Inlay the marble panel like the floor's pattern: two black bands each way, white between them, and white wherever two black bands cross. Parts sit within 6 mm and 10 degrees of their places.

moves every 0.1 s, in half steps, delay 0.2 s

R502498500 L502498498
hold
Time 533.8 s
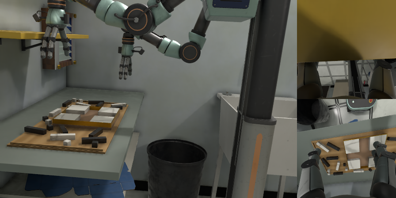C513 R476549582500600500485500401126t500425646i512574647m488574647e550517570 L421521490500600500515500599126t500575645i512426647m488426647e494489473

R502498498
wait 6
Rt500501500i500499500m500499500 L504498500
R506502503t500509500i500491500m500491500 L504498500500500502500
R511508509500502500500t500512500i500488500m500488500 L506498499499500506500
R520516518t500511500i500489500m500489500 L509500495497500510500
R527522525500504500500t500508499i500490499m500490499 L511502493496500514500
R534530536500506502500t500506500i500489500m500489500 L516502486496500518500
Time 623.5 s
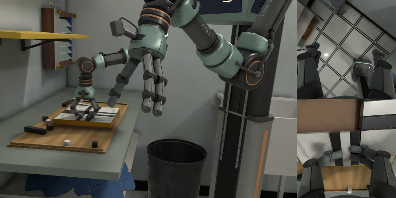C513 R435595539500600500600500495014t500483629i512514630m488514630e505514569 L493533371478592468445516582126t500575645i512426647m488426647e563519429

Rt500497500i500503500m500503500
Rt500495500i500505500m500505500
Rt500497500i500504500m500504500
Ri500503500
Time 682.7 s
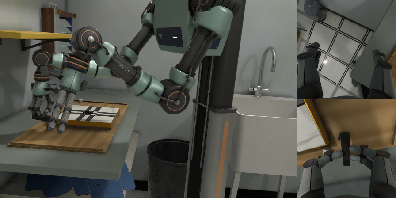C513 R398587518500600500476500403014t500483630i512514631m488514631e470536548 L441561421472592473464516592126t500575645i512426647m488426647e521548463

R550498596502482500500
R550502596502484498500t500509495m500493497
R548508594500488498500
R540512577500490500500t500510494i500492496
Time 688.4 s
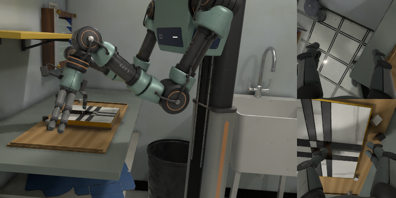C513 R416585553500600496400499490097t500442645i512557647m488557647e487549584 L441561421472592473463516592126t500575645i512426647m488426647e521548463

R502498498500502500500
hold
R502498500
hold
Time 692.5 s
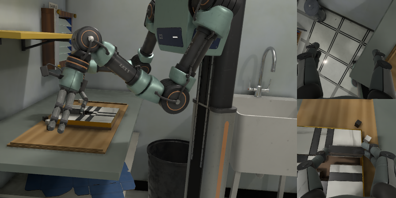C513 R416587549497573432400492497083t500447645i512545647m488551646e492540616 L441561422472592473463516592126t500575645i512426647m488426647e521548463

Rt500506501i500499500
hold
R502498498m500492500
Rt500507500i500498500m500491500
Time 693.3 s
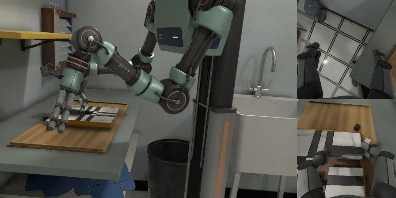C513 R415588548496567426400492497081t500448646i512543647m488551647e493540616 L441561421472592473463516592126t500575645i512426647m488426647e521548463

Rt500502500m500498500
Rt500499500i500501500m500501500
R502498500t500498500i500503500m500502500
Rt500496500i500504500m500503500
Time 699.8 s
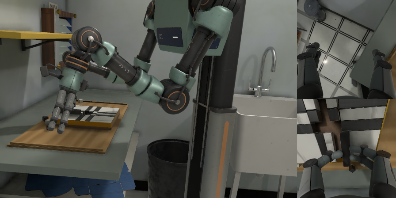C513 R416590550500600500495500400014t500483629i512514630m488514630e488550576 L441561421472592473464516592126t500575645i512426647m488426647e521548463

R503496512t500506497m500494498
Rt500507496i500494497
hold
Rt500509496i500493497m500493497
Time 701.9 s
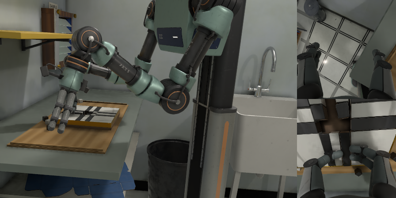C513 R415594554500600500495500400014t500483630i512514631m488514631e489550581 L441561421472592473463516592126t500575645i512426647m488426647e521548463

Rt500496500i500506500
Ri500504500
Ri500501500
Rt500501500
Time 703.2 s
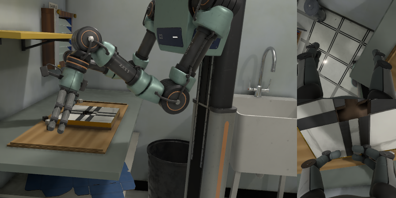C513 R411591567500600500481500402024t500479630i512520631m488520631e485547594 L441561421472592473464516592126t500575645i512426647m488426647e521548463

R471508593500532500500
R475516582500526502500
R483518562500520502500
R492516537500512500500
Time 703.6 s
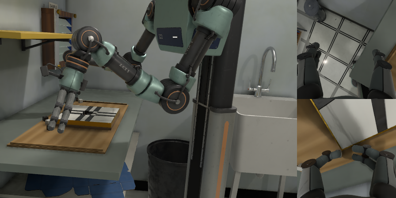C513 R403592591500600500454500411024t500479630i512520631m488520631e480538611 L441561422472592473464516592126t500575645i512426647m488426647e521548463

R496508516
hold
hold
R504498498
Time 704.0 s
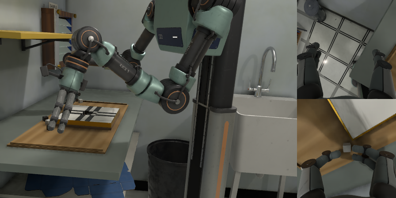C513 R401595598500600499447500415024t500479630i512520631m488520631e479535615 L441561422472592473463516592126t500575645i512426647m488426647e521548463

hold
hold
R504496498
hold
hold
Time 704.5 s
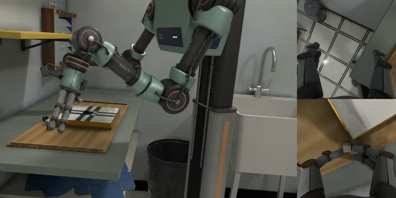C513 R401595598500600500448500415024t500479630i512520631m488520631e479535615 L441561422472592473463516592126t500575645i512426647m488426647e521548463

hold
R502506498
R502514498
R502516498
R502514498
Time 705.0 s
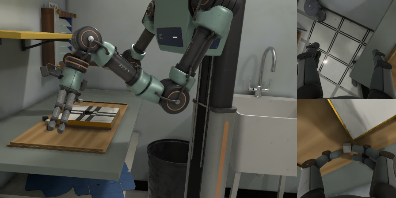C513 R401596598500600500448500415024t500479630i512520631m488520631e479535615 L441561422472592473463516592126t500575645i512426647m488426647e521548463

hold
R502500498
Rt500504500i500495500m500495500
Rt500505500
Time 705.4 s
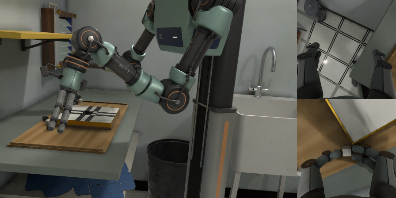C513 R401599598500600500448500415024t500479630i512520631m488520631e479536614 L441561422472592473464516592126t500575645i512426647m488426647e521548463

Rt500505500i500495500m500494500
Rt500504500i500495500m500494500
Rt500498500i500494500m500499500
R502498500t500501498i500498498m500498498
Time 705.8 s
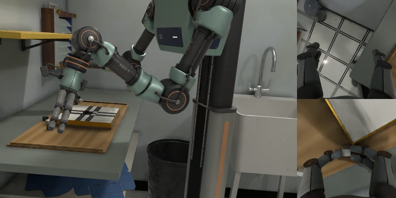C513 R401599598500600500448500415016t500482630i512516631m488516631e479536614 L441561422472592473463516592126t500575645i512426647m488426647e521548463

R502496500t500503497m500498497
R502486500m500498498
R502472498t500504498i500497499m500497499
R505454489502498502500t500504498m500496499
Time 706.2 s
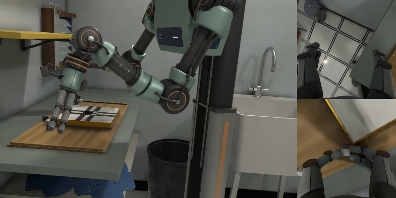C513 R401599598500600500448500415014t500482629i512514631m488514630e479536614 L441561421472592473463516592126t500575645i512426647m488426647e521548463

R511442475502494500500t500505498i500496499m500495499
R522442452500486500500m500495498
R532448433500478500500
R545466421500472500500t500507497i500495497m500494497
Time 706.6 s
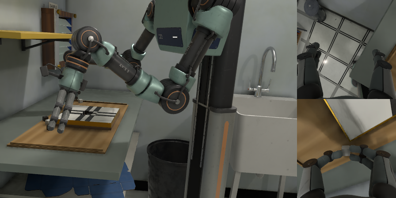C513 R402591596500600500449500414014t500483629i512514631m488514631e479535616 L441561422472592473463516592126t500575645i512426647m488426647e521548463

R556484416500468500500
R568494417500464498500
R575498426500464498500
R573510440500470500500
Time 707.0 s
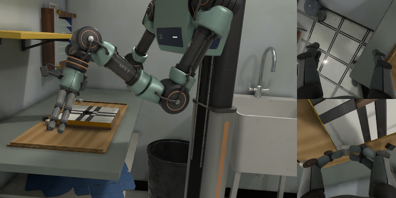C513 R411583579499600500468500405014t500483630i512514631m488514631e483540610 L441561421472592473463516592126t500575645i512426647m488426647e521548463

R568522453498476500500
R552524468498482500500
R532522483500490500500
R515512494
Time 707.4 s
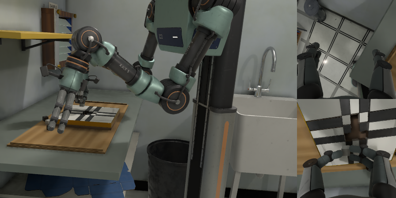C513 R426586566500600500490500400014t500483630i512514631m488514631e495548600 L441561421472592473463516592126t500575645i512426647m488426647e521548463

hold
hold
hold
R502500500
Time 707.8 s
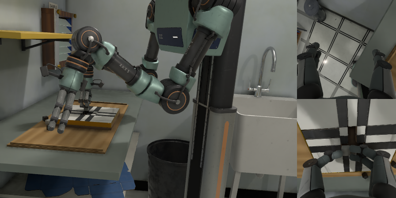C513 R430589563499600500495500400014t500483630i512514631m488514631e500550597 L441561421472592473463516592126t500575645i512426647m488426647e521548463

R504502500500498500500i500495498
R504504500t500506497m500495498
R502506500i500496498
R502510500t500505497
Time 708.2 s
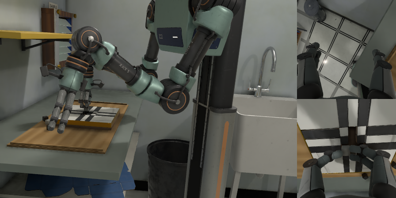C513 R431589564500600500496500400014t500483630i512514631m488514631e500550597 L441561421472592473463516592126t500575645i512426647m488426647e521548463

R502514500
R502516500
R502514502
R502508502
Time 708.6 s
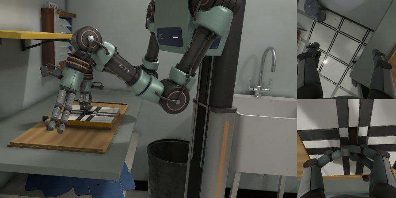C513 R431592564500600500496500400014t500483630i512514631m488514631e501550596 L441561421472592473463516592126t500575645i512426647m488426647e521548463

R502504502t500504498i500497499m500497499
Rt500501500i500499500m500499500
Rt500499500i500501500m500501500
Rt500497500i500502500m500502500
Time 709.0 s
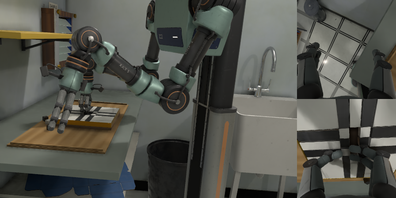C513 R431595564500600500496500400014t500483630i512514631m488514631e502550596 L441561421472592473463516592126t500575645i512426647m488426647e521548463

Rt500496500i500504500m500504500
Rt500496500i500506500m500506500
Rt500498500
hold
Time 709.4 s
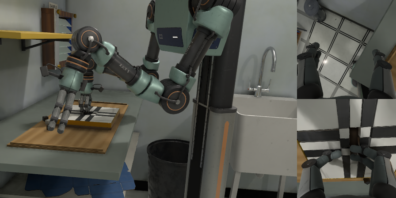C513 R431594564500600500496500400019t500480630i512516631m488516631e502550596 L441561421472592473463516592126t500575645i512426647m488426647e521548463

hold
Ri500500499
Rm500500499
R500492504
R498484514500498500500
R492478531500492500500
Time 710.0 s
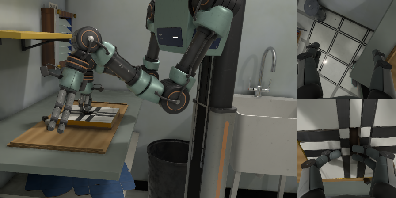C513 R431594564500600500496500400024t500478630i512520631m488520631e502550596 L441561421472592473463516592126t500575645i512426647m488426647e521548463

R484478553500486500500
R476486574500480500500
R471494593500476500500
R470498601500470500500
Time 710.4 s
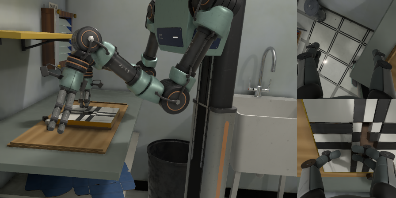C513 R428590573500600500503500400024t500478630i512520630m488520630e498547606 L441561421472592473464516592126t500575645i512426647m488426647e521548463

R468498601500464500500
R466496603500462500500
R468496603500462500500
R468498601500462500500
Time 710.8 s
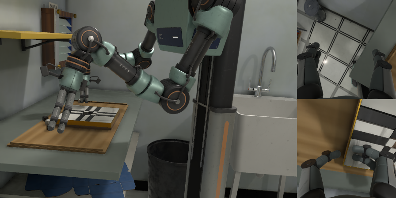C513 R420590595500600500527500404024t500478630i512520630m488520630e492532627 L441561422472592473464516592126t500575645i512426647m488426647e521548463

R468498603500462502500
R468498603500464502500
R471500599500468500500
R474508586502476500500
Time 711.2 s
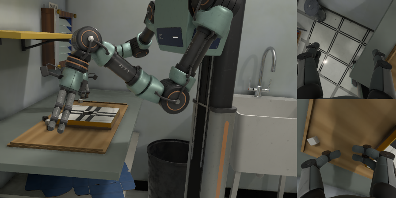C513 R412590617500600500553500415024t500478630i512520630m488520630e488517638 L441561422472592473464516592126t500575645i512426647m488426647e521548463

R478516570502480502500
R484520551502486502500
R493516529502492500500
R499508512
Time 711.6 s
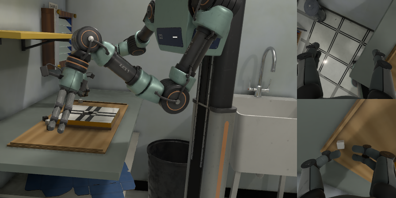C513 R406593635500600500567500426024t500478630i512520630m488520630e484515638 L441561422472592473464516592126t500575645i512426647m488426647e521548463

hold
R504498498
hold
hold
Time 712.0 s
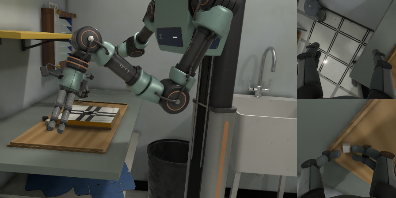C513 R405595638500600500569500427024t500478630i512520630m488520630e483517636 L441561422472592473464516592126t500575645i512426647m488426647e521548463

R502506498
R502514498
R502516498
R502512498
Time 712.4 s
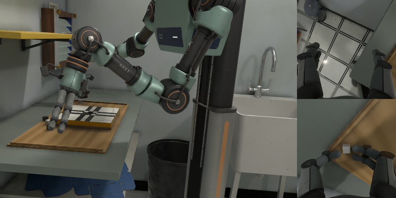C513 R406597638500600500569500427024t500478630i512520630m488520630e483517636 L441561422472592473463516592126t500575645i512426647m488426647e521548463

R502506498
R502500500
hold
Rt500505499i500496500m500496500
